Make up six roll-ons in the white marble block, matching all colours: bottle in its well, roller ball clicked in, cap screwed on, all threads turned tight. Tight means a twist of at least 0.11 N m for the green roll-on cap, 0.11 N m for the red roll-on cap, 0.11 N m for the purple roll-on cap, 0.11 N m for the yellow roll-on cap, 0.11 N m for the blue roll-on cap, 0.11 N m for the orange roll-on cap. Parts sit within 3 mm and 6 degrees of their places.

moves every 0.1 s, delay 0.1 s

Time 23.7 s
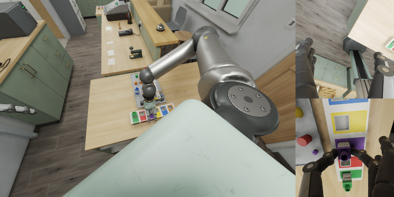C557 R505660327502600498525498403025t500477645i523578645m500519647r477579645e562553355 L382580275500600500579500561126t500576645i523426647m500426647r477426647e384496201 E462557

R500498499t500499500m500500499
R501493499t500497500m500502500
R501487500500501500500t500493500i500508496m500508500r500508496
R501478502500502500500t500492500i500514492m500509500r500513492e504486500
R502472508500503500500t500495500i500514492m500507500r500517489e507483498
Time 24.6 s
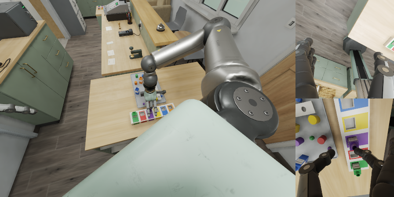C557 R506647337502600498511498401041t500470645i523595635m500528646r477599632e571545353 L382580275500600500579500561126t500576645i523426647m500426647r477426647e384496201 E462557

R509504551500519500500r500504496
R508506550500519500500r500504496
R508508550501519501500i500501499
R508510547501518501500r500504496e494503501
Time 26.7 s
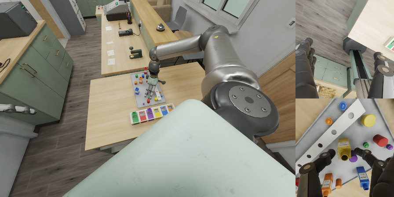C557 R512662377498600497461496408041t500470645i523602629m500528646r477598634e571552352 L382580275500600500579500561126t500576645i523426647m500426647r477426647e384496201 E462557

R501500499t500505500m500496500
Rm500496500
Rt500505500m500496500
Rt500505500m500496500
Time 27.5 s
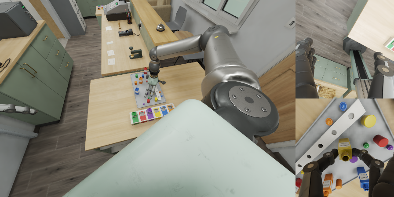C557 R512662377499600497461496408026t500478645i523602629m500522647r477602630e571552352 L382580275500600500579500561126t500576645i523426647m500426647r477426647e384496201 E462557

R501489497500499500500t500507497i500496503m500487495r500499501
R501481491500497500500t500513495i500494505m500478491r500496504
R502475483500494500500t500515494i500494505m500476490r500492506
R505477467500488500500t500516494i500494505r500492506
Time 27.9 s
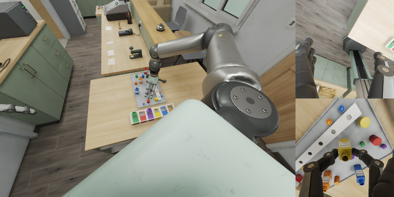C557 R512656374499600497464496407023t500479645i523599632m500519646r477599632e573550352 L382580275500600500579500561126t500576645i523426647m500426647r477426647e384496200 E462557

R507483452500482500500i500494505m500478491r500494505
R508488445500479500500i500493505r500493504e514495493
R508491444499478500500i500493504r500493504e511496495
R508494445499478500500i500493504r500494504e507500496
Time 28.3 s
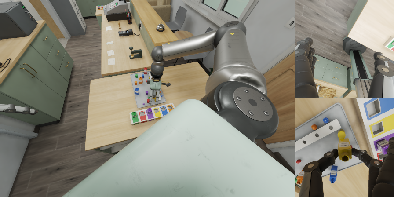C557 R515650354499600497491497400022t500479644i523592638m500519646r477590639e582547349 L382580275500600500579500561126t500576645i523426647m500426647r477426647e384496201 E462557

R508496446499479500500i500493504r500493504e504500498
R506498456499483500500i500493504r500493504
R504501468500488500500i500493504r500495503
R503504481500493500500i500494503r500496502
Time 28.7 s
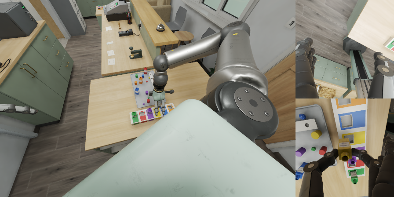C557 R518649334501600497520497402022t500479644i523584642m500519646r477583643e584547348 L382580275500600500579500561126t500576645i523426647m500426647r477426647e384496201 E462557

R501504492499497500500
hold
hold
hold
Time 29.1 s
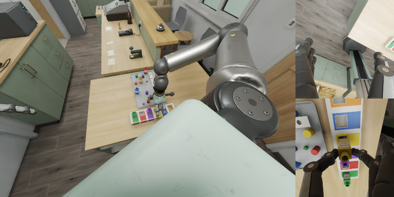C557 R519650330501600496525496403022t500479644i523579645m500519646r477580645e583548348 L382580275500600500579500561126t500576645i523426647m500426647r477426647e384496201 E462557

R501499499
R501500499i500499501r500499500
R500504500
R499508501501500499500
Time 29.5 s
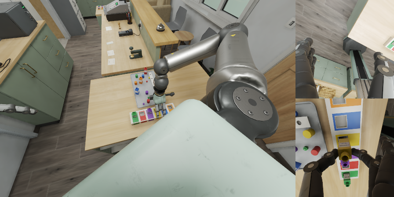C557 R519651330501600496525496403022t500479644i523579645m500519646r477579645e584548348 L382580275500600500579500561126t500576645i523426647m500426647r477426647e384496201 E462557

R500510500
R500510499
R500512499
R501513499
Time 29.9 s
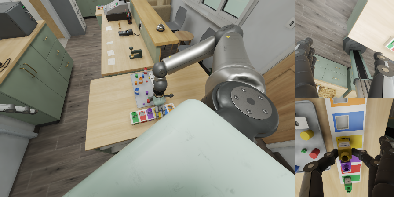C557 R519656331502600497525496403022t500479644i523578645m500519646r477579645e581550349 L382580275500600500579500561126t500576645i523426647m500426647r477426647e384496201 E462557

R501511499
R500509499
hold
hold
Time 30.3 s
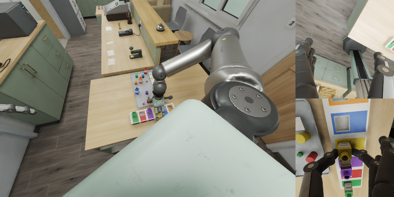C557 R518661331502600497525496403022t500480644i523578645m500519646r477579645e580552349 L382580275500600500579500561126t500576645i523426647m500426647r477426647e384496201 E462557

R501500499
hold
Rt500512496i500500499m500483494r500499500
Rt500504499i500500499m500494499
R500499499t500499500i500501500m500501500r500501500
Ri500501500r500501500
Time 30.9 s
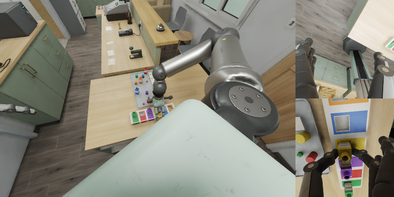C557 R519660331501600497525497403023t500479645i523578645m500520646r477578645e580552349 L382580275500600500579500561126t500576645i523426647m500426647r477426647e384496201 E462557

Rt500499500
Rt500499500m500500499
R501498499t500497500m500502500
R501493499t500492500i500508496m500507500r500508496
R500486500t500492500i500514492m500508501r500514492
R496476503500502500500t500494500i500514492m500505501r500514492
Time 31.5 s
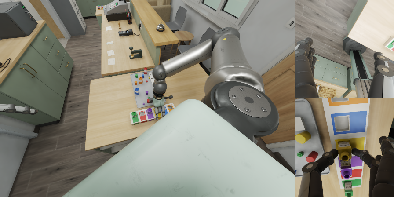C557 R519659331501600497525496403030t500475645i523579645m500523646r477580644e581552349 L382580275500600500579500561126t500576645i523426647m500426647r477426647e384496201 E462557

R491471509500504500500i500513492r500513491
R479477523500509500500t500499500i500511492r500512491e486485506
R468487537500514500500i500508494e471489510
R462495544500517500500r500506495e467492512
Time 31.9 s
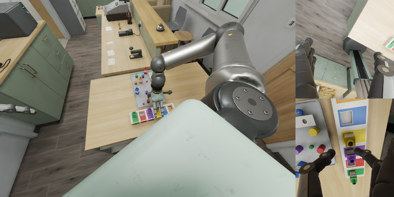C557 R514649337501600497517497402041t500470645i523596635m500528647r477596634e579547350 L382580275500600500579500561126t500576645i523426647m500426647r477426647e384496201 E462557

R461500545500518500500i500504496
R462502544501517500500
R462504543501517500500i500504496r500501499
R462505543501517500500i500503498
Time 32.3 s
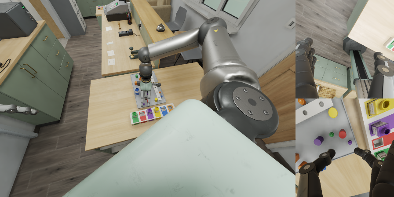C557 R497649356500600496491496400041t500470645i523599632m500528647r477602630e564546354 L382581275500600500579500561126t500576645i523426647m500426647r477426647e384496201 E462557

R465507541501516500500
R472510533501513501500i500504496e464506502
R482512522501509501500i500502498
R492510511
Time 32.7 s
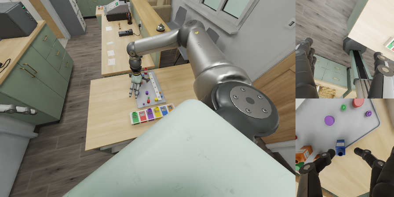C557 R481652373499600496468496405041t500470645i523601631m500528647r477602629e547548356 L382581275500600500579500561126t500576645i523426647m500426647r477426647e385496200 E462557

R499507502
R502504499
hold
hold
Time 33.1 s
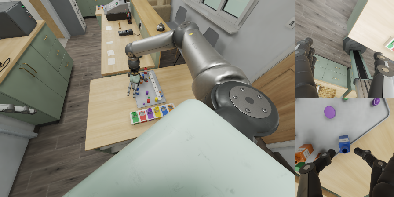C557 R479655376499600496465496407041t500470645i523602629m500528647r477602629e543550356 L383580275500600500579500561126t500576645i523426647m500426647r477426647e385495200 E462557

hold
R500506498
R500512498
R500513499
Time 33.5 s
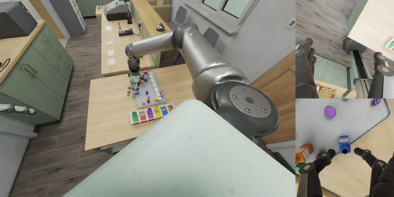C557 R479657376499600496465496406041t500470645i523602629m500528647r477602629e543551356 L382580275500600500579500561126t500576645i523426647m500426647r477426647e385495200 E462557

R500511499
R501507498
R501501499
hold
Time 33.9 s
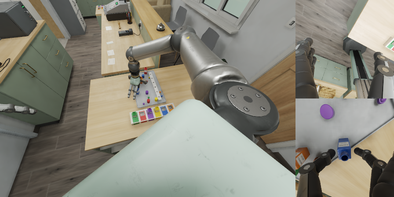C557 R479662376499600496465496406041t500470645i523602629m500528647r477602629e542553356 L382580275500600500579500561126t500576645i523426647m500426647r477426647e385495200 E462557

hold
Rt500503500m500496500
R500500499t500505500m500495500
Rm500495500
Rt500505500m500495500
Rt500505500m500495500
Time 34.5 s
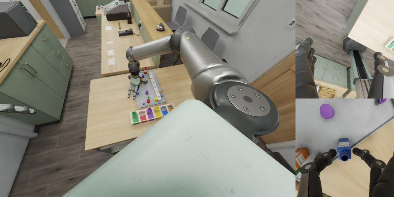C557 R479662376499600497465496406034t500473645i523602629m500524647r477602629e541554356 L382580275500600500579500561126t500576645i523426647m500426647r477426647e385495200 E462557

Rt500505500m500495500
Rt500505500m500495500
R501498499t500501500m500499500
R501494499t500505498i500498502m500490496r500498502
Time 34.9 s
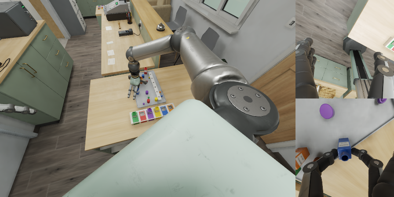C557 R479662376499600497465496406025t500477645i523602629m500520647r477602629e542554356 L382580275500600500579500561126t500576645i523426647m500426647r477426647e385495200 E462557

R503490497500499500500t500511496i500494505m500481492r500494505
R511484491500496500500t500516494m500475489
R520480483500494500500i500494505m500477490r500494505
R531478475500491500500t500516494i500494505r500494505
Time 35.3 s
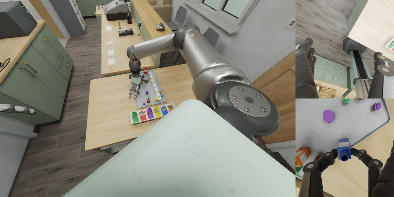C557 R482657373499600497469496405022t500478645i523597633m500518646r477598633e545551356 L383580275500600500579500561126t500576645i523426647m500426647r477426647e385495200 E462557

R539477469500488500500i500493505r500493505
R543478465499486500500i500493505r500493505e545486494
R543480464499486500500r500493504e545487491
R542482465499486500500i500494504r500493504
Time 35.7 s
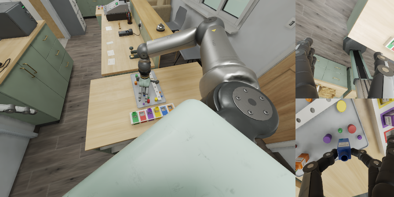C557 R499648360499600497487497401022t500478644i523590639m500518646r477591639e564546354 L382580275500600500579500561126t500576645i523426647m500426647r477426647e384496200 E462557

R544483464499485499500r500493504
R544484464500485500500r500493504
R543488464500486500500
R544497464499486500500
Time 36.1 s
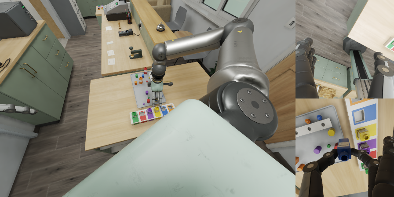C557 R518641345500600497509497400022t500478644i523585642m500518646r477583643e585544347 L382580275500600500579500561126t500576645i523426647m500426647r477426647e384496201 E462557

R540507468499487499500
R526518479499492499500
R510523491500497500500
R503519497
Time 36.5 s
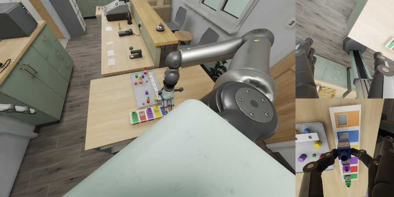C557 R532646335500600496524496403022t500478644i523585642m500518646r477581644e600549338 L382580275500600500579500561126t500576645i523426647m500426647r477426647e384496201 E462557

R500510499
R500503499
R500500498500500500500
hold
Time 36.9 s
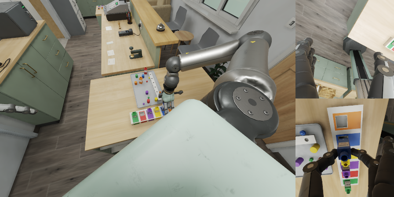C557 R533651334501600496525496403022t500478644i523585642m500518646r477581644e600550338 L382580275500600500579500561126t500576645i523426647m500426647r477426647e384496201 E462557

hold
R499503500501500499500
R498507500502500498500e488498510
R499509500502500498500e488498509
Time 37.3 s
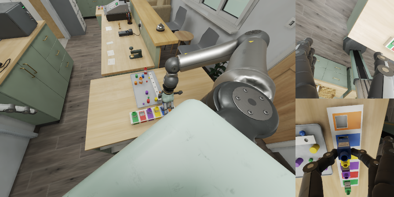C557 R532652334502600497525497403022t500478644i523585642m500518646r477581644e598550339 L382580275500600500579500561126t500576645i523426647m500426647r477426647e384496201 E462557

R500510500
R501512498
R501513498
R501512499
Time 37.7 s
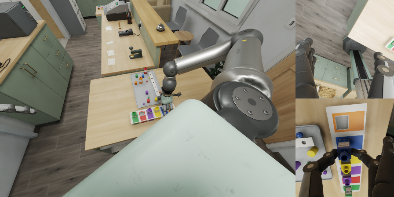C557 R532657334503600498525498403022t500478644i523585642m500518646r477581644e595550341 L382580275500600500579500561126t500576645i523426647m500426647r477426647e384496201 E462557

R501509499e499508500
R500504499e500506500
hold
hold
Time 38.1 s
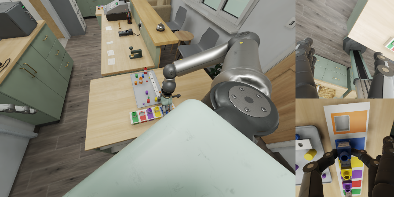C557 R532660334503600498525498403022t500479644i523585642m500518646r477581644e595553342 L382580275500600500579500561126t500576645i523426647m500426647r477426647e384495201 E462557

hold
Rt500508497m500488496
Rt500501500m500499500
R500499499t500499500m500501500
Rt500499500
R500499499t500499500m500500499
R501498499t500499500m500500499
R501492499t500495500i500501499m500505500r500501499
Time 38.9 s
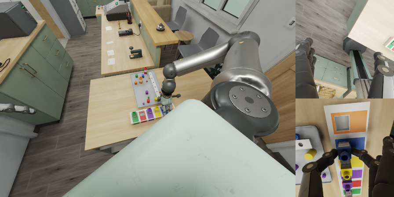C557 R532660334503600498525498403026t500477645i523585642m500521646r477581644e594552342 L382580275500600500579500561126t500576645i523426647m500426647r477426647e384495201 E462557

R500485500t500491500i500509494m500509500r500511493
R498476502500501500500t500493500i500513491m500508501r500514492
R494471508500503500500t500496500i500514490m500504500r500513492
R484479524500506500500t500499500i500508494r500512491
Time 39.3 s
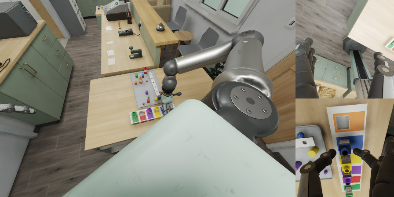C557 R532654335503600499524498403039t500471645i523591638m500527646r477588640e596551340 L382580275500600500579500561126t500576645i523426647m500426647r477426647e384495201 E462557

R474489541500510500500i500505495r500506495
R468495549500512500500i500504496r500509492e466492520
R468499549500512500500e463494519
R469500549500512501500i500503498e462496516
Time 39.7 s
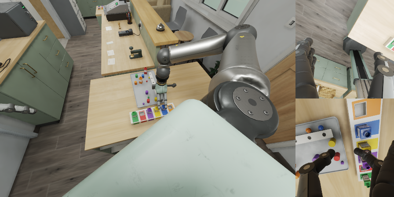C557 R522648351502600498511497401041t500470645i523598633m500528646r477596635e587548346 L382580275500600500579500561126t500576645i523426647m500426647r477426647e384495201 E462557

R470500548500512501500r500504496
R470500548501511501500i500504496r500504496
R470501549501512500500
R469502550501512500500r500504496
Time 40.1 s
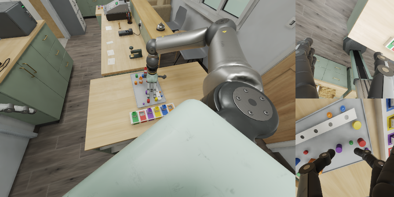C557 R508648372501600496493497400041t500470645i523600631m500528646r477598633e571546352 L382579275500600500579500561126t500576645i523426647m500426647r477426647e385495200 E462557

R469503549501512501500
R470504549501512501500e444505506
R472505547501511500500e436507501
R477507538501509500500r500504496e441511496
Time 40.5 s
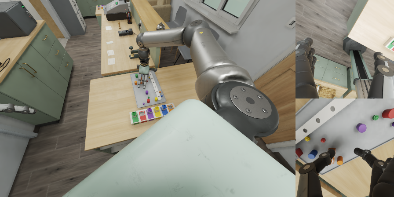C557 R494650394500600496474496403041t500470645i523602629m500528646r477598633e549549356 L382580275500600500579500561126t500576645i523426647m500426647r477426647e385495200 E462557

R485510525501506501500e455515494 Le499502503
R493507513502503501500
R500506504
R503505499r500504496
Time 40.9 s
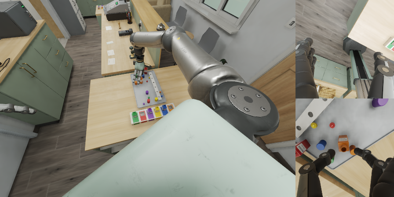C557 R486654406498600496465496406041t500470645i523602629m500528646r477598633e531554354 L383580275500600500579500561126t500576645i523426647m500426647r477426647e385496200 E462557

hold
hold
hold
R500506498r500504496
